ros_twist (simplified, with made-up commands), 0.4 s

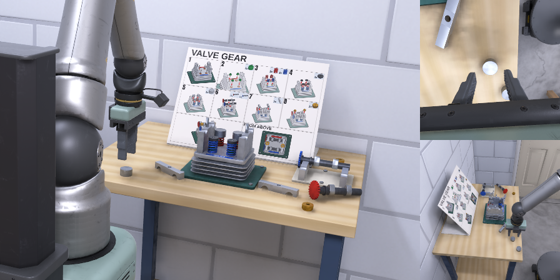R 515 96 61, 1 0 -100, -100 0 -1, 45. Camera -808 -461 545, 92 24 -29, 28 -96 8

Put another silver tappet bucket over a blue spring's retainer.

twist: {linear: {x: 0.000, y: 0.001, z: -0.091}, angular: {x: 0.00, y: 0.00, z: 0.00}}
gripper: {position: 0.045}
